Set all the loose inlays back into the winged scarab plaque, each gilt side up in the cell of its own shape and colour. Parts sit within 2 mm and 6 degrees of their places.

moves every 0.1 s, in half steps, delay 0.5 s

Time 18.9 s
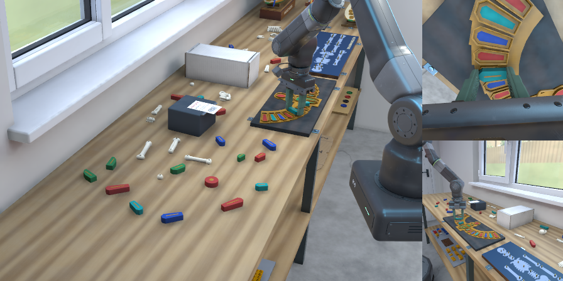C528 R576703688500600500440500580043e590572631

hold
hold
hold
R500498497
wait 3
R500478497
R495458494
R475442479
R450438463500500500510
R423450446499500502500
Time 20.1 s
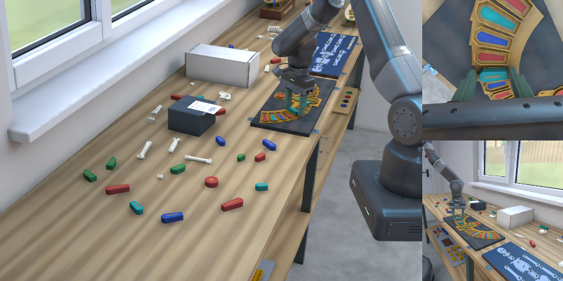C528 R576703688500600500440500580052e590572631

R406470435498502503500
R400484430499502504500
R398488429498504506500
R398490429495504506500
R397490431495504506500
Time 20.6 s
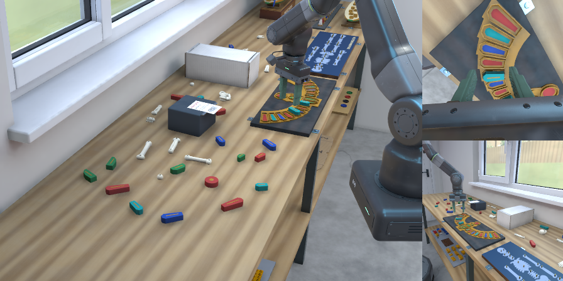C528 R568691682500600500440500580052e591566623

R398490429497504508500
R398490429496504509500
R400492430496504509500
R400494430496504509500
R398496429496504509500
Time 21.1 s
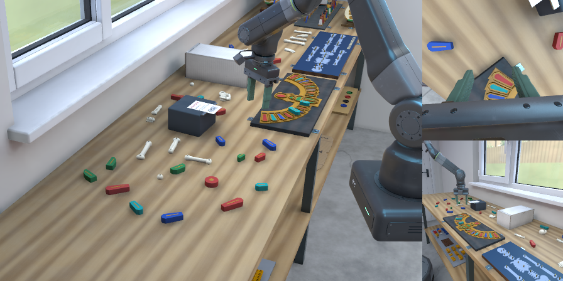C528 R540687664496600498442500582062e581563611

R398500429496506509500
R398502429494506508500
R398502429494504508500
R398504429496504509500
R400504430496504509500
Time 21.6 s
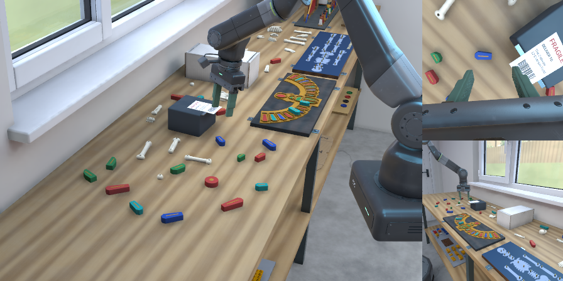C528 R512685644489599495446498584062e570565600

R400504430496504509500
R398504429496504509500
R398504429494504508500
R400504430494504508500
R400504430496504509500
